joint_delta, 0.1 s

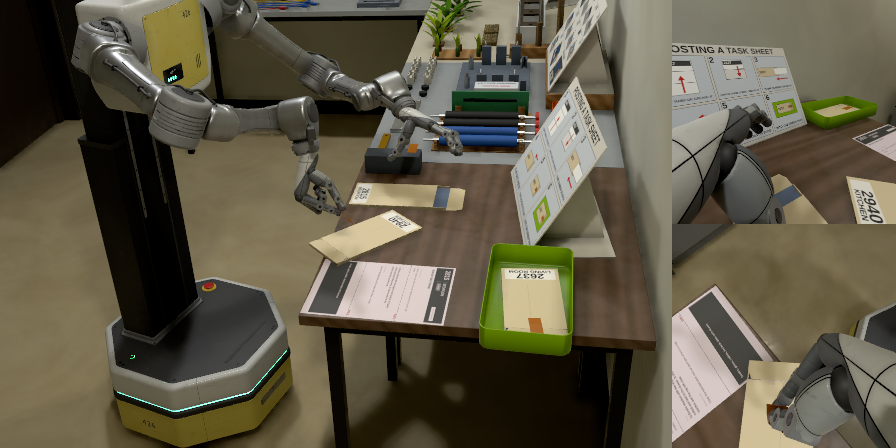R joints 74 44 -95 119 56 -83 -113, 609 -125 95, 72 16 -68, -51 -55 -67, 0, tips 17 39 134, 19 52 134, 7 48 70, -11 46 63. L joints 24 38 -32 104 36 -41 55, 696 161 105, 17 -61 -77, -98 0 -21, 104, tips 6 39 115, 25 -142 112, 6 -143 112, -11 -143 108. Torso joints 710. Base. Camera 1435 -1561 1000, -44 75 -49, 88 46 -7

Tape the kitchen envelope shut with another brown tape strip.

R483533472509446558408500t501506498i501497499m500500500r500500499 L500500500500499500500500t500500500i500500500m500500500r500500500 B500500500
